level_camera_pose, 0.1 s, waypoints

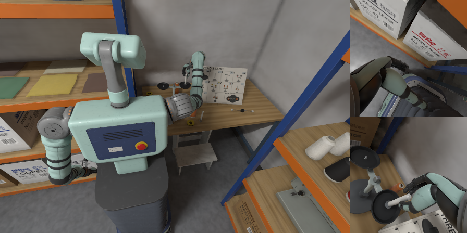R 116 635 1075, 1 100 0, -52 1 85, 21, tips 12 22 104, 20 56 106, 5 56 106. L -471 1151 569, 87 43 25, 50 -81 -32, 81, tips 13 10 103, 18 -89 104, 3 -89 105. Base. Camera 1657, 4 70 71, 100 -6 0
R529659519501600500448501585021t500500500i500500500m500500500 L382788392587543525550419468081t500500500i500500500m500500500 B500500500

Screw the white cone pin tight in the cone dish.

R529658519500600500427500568021 L382788392587543526550419468081 B500500499
